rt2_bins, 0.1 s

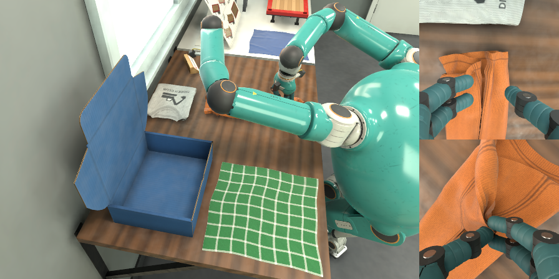R 363 120 81, 16 -20 -97, -98 9 -18, 0, tips 0 -4 141, 12 7 144, -12 6 144. L 588 266 128, 12 -14 -98, 62 -76 18, 34, tips 0 26 146, 12 -25 147, -12 -25 147. Base. Camera -168 923 825, 53 -45 -72, -64 -77 1

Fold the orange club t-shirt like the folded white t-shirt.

0 125 130 127 123 125 132 255 128 128 128 128 128 128 128 128 128 128 128 128 128 128 128 185 128 128 128 128 128 128 128 128 128 128 128 128
